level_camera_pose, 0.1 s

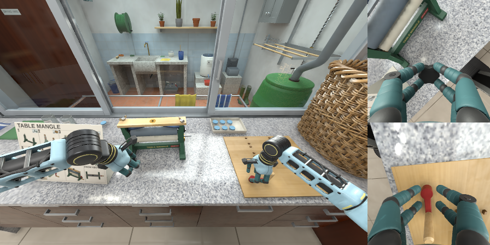R 341 580 289, 0 100 0, 6 0 100, 28, tips 18 -22 131, 19 22 131, -19 22 131, -19 -22 131. L -209 441 273, 15 91 38, 66 19 -73, 16, tips 19 16 130, 19 -16 130, -19 -17 131, -19 18 131. Base. Camera 633, 0 65 76, 100 0 0
R585645322500600500506500600028t500500500i500500500m500500500r500500500 L448610318515591538566519427016t500500500i500500500m500500500r500500500 B500500500

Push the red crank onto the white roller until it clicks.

R585648321500600500501500600025t500503500i500497500m500497500r500503500 L448610318515591538566519427000t498471485i504543465m504547462r504453462
